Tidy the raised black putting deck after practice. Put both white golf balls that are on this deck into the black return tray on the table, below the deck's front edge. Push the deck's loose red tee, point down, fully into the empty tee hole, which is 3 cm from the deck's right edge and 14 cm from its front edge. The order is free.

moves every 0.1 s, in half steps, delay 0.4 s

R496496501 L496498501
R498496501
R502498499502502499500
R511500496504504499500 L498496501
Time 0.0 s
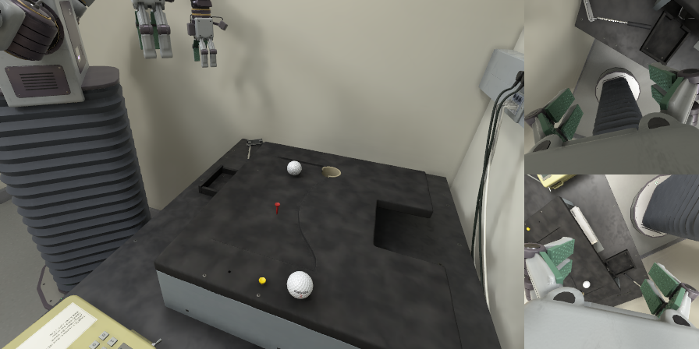C531 R444522411501600500460500591112e364481351 L449547521500600500540500409112e370456576

R520500490504506499500e517516494
R529504487506510498500e524526491
R539508483507512497500e527526492
R546512480509514496500e529528493
R553516477509516496500e531532492
R559522475510518498500e538536494
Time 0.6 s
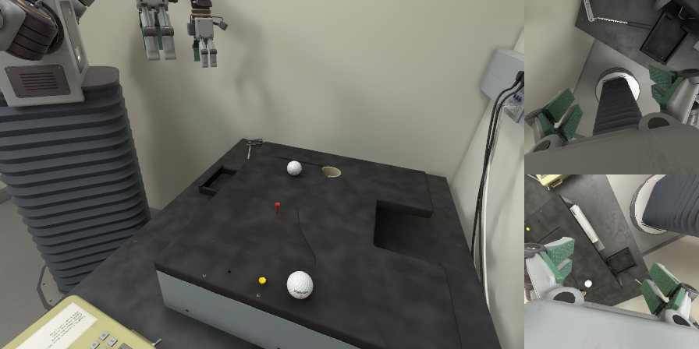C531 R447522410501600503462498593112e365482350 L449546521500600500540500409112e370456576

R564530471510520498500e541538495
R567538468508522499500e544542496
R571546467508524499500e549542500
R571552468506524500500e550546502
R570560469503524503500e556548506
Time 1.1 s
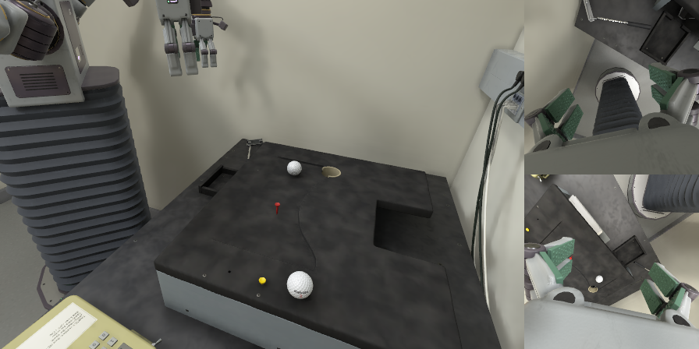C531 R461527404503599512476489596112e373490348 L449547521500600500540500409112e370456576

R568568470501524504500e557546510
R567572472499522503500e554540513
R563574474497522503500e553538516
R557576476495522504500e555536520
R554572479493520503500e552534523
